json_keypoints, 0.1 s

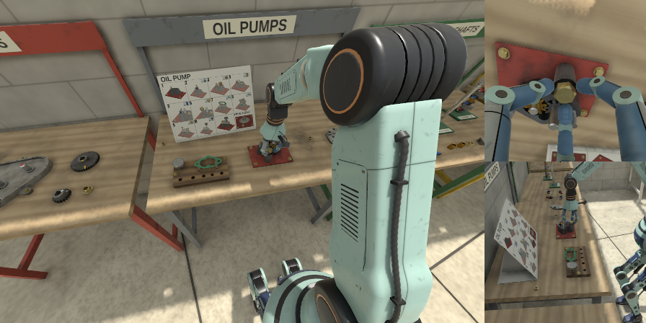R 489 -44 84, 0 0 -100, 38 93 0, 31, tips 0 -23 146, 20 12 146, -20 12 146. Base. Camera 47 191 633, 59 -15 -79, -25 -97 0
{"arm": {"points": [489.0, -44.4, 204.3, 479.4, -67.8, 84.2, 498.7, -20.9, 84.3], "thumb": [0.0, -23.3, 145.9], "index": [20.3, 11.6, 146.2], "middle": [-20.0, 11.8, 146.3]}, "base": [0.0, 0.0, 0.000]}

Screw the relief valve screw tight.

{"arm": {"points": [489.0, -44.4, 204.2, 492.5, -69.5, 84.2, 485.7, -19.2, 84.3], "thumb": [0.0, -23.7, 145.9], "index": [20.5, 11.6, 146.2], "middle": [-19.3, 11.9, 146.4]}}
